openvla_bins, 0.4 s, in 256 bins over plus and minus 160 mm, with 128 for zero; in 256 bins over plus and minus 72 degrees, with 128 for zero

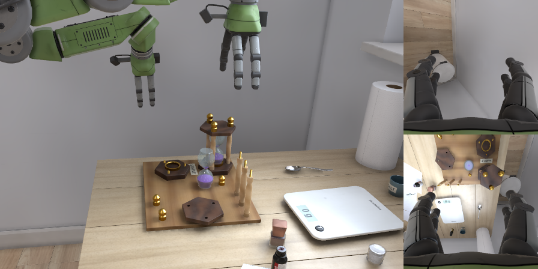R 81 -136 831, -4 91 41, -16 -41 90, 126, tips 18 -74 147, 18 74 147, -18 74 147, -18 -74 147. L -183 -161 1173, -11 47 88, -18 -88 45, 126, tips 18 73 147, 18 -73 147, -18 -73 147, -18 73 147. Base. Camera 506, 4 -91 -41

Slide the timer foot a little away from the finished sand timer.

128 128 128 128 128 128 255 128 128 128 128 128 128 128 128 128 128 128 128 137 127 125 131 137 154 197 128 118 128 128 141 128 128 141 128 128 115 128 128 128 128
